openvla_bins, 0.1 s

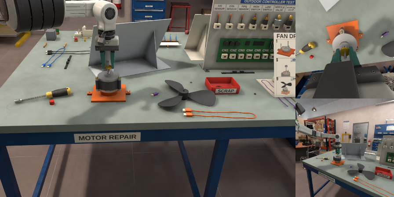R -171 -144 1130, -3 86 50, 99 -2 10, 29. Base. Camera 1479, 4 -86 -51

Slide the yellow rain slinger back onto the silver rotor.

128 129 129 128 128 128 0 128 128 128
